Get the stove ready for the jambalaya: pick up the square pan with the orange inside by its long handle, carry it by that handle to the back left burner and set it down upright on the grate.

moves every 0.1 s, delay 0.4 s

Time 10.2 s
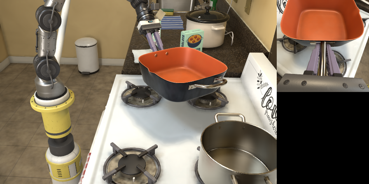C531 R523605494533566432411498454017e443530509

R525520512496490497500
R519523510497496497500
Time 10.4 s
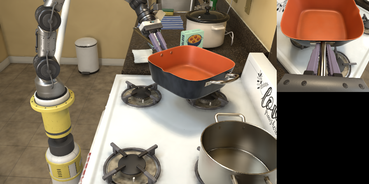C531 R528606498542566438418498442017e443530509

R512522506
R506518503
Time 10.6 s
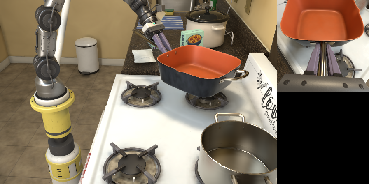C531 R533608501550566445427498431017e444530509

R502513501
R500509501
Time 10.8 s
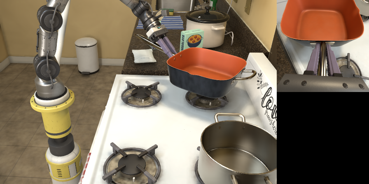C531 R539614503555566449434497425017e448532511

R500505501
hold
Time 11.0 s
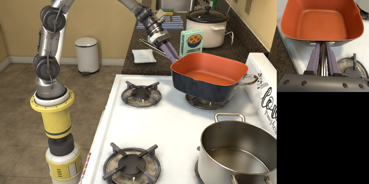C531 R542620505555566449434497425017e453535513

hold
R500502499503500498527
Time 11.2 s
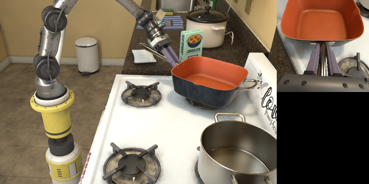C531 R542624505555566449434497425017e455537514

hold
hold
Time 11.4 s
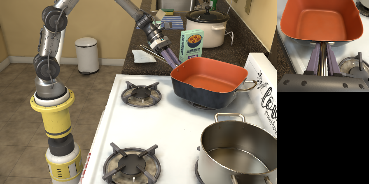C531 R542625505556565448434498425017e456538514

R500502500499499500500
R499501500499499500509
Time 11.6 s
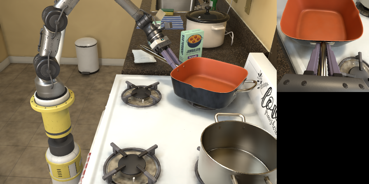C531 R542625505556565448434498425017e456538514

R496496501
R493490504500500500527
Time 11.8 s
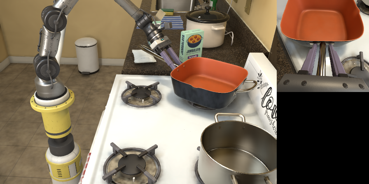C531 R542625505557566450434501425039e455537514

R489481508
R485474511
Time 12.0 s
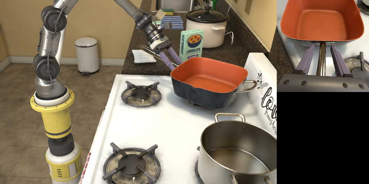C531 R543625505557565450434501425044e455537514

R481468514
R478466516
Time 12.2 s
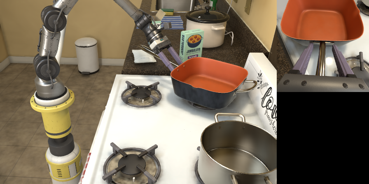C531 R542624505557565450434500425053e455537514

R479468515
R482472513
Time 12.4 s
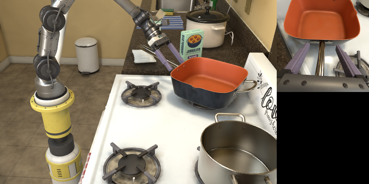C531 R539621507557565450434500425080e451535513

R487479510
R491487506
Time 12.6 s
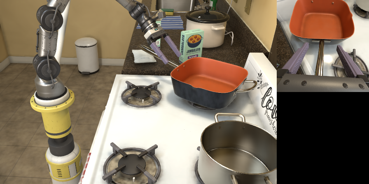C531 R535614510558565450434501425080e446532513

R496493503
hold
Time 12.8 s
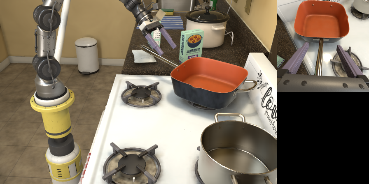C531 R531606514558565451434501425080e440529512

hold
R500501500
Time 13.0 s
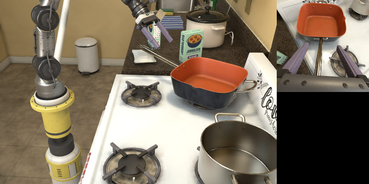C531 R527601516557565450434500425080e437528511

hold
hold
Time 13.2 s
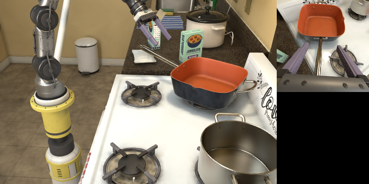C531 R526599517557565450434501425080e436527511

R500501501
R500502501
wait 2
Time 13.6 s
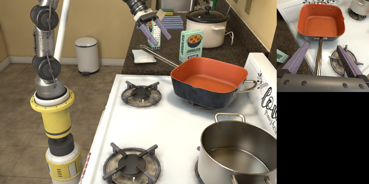C531 R526600517557565450434500425080e436527511

hold
hold
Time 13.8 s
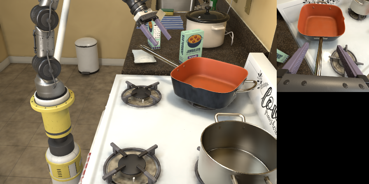C531 R526600517557565450434500425080e436527511

hold
hold
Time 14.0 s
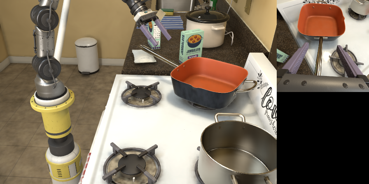C531 R526600517557565450434500425080e436528511

hold
hold
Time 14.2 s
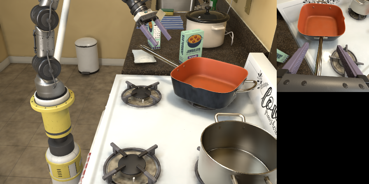C531 R526600517557565450434500425080e436528511

hold
hold
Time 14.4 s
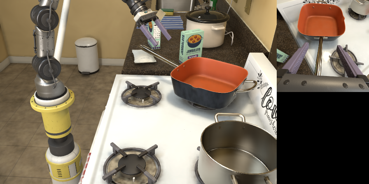C531 R526600517557565450434500425080e436528511

hold
hold
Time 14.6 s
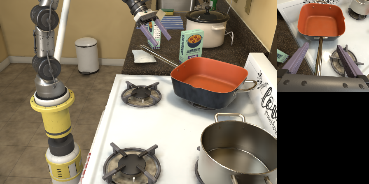C531 R526600517557565450434500425080e436528511

done
